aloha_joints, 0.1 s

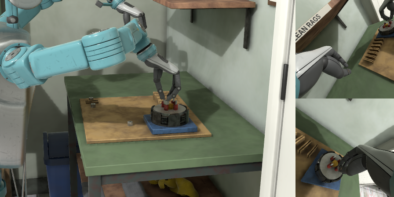R joints 143 60 -115 121 71 -85 89, 546 -309 121, -1 0 -100, 87 -49 -1, 5, tips 15 37 125, 24 57 125, 7 58 126. L joints 142 37 -109 88 -68 48 -173, 641 114 235, 13 -12 -98, -73 65 -18, 1, tips 16 -35 124, 16 -59 125, 7 -43 74. Torso joints 138. Base. Camera -154 -1614 561, 42 86 -29, 90 -44 1
[2.484, 0.650, -1.898, 1.535, -1.195, 0.835, -3.012, 0.01, 0.016, -0.035, 0.124, 0.016, -0.059, 0.125, 0.007, -0.043, 0.074, 2.489, 1.056, -2.004, 2.118, 1.239, -1.488, 1.548, 0.06, 0.015, 0.037, 0.125, 0.024, 0.057, 0.125, 0.007, 0.058, 0.126, 0.138, 0.000, 0.000, 0.000]

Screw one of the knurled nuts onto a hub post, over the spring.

[2.483, 0.651, -1.898, 1.534, -1.195, 0.835, -3.014, 0.01, 0.016, -0.034, 0.124, 0.016, -0.059, 0.125, 0.007, -0.043, 0.074, 2.477, 1.206, -1.975, 2.113, 1.301, -1.242, 1.035, 0.06, 0.015, 0.037, 0.125, 0.024, 0.057, 0.126, 0.007, 0.058, 0.126, 0.138, 0.000, 0.000, 0.000]
